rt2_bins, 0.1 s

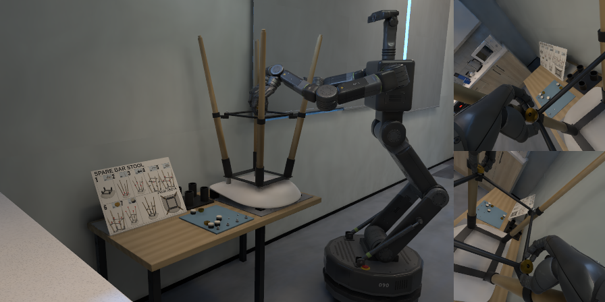R 665 -178 1047, 0 -3 -100, 79 61 -2, 32, tips 14 23 124, 24 70 125, 7 70 125, -10 40 65, -21 39 59. L 632 165 1047, -1 3 -100, -73 -69 -2, 31, tips 16 -24 124, 24 -70 125, 7 -70 125, -9 -40 65, -22 -40 58. Base. Camera 554 2115 1266, 12 -97 -21, -99 -13 0

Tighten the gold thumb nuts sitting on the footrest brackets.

0 127 129 128 128 128 128 188 129 132 128 127 125 128 128 124 128 128 128 128 128 128 128 128 128 128 128 128 128 188 128 124 128 128 130 129 128 132 128 128 128 128 129 129 128 128 128 128
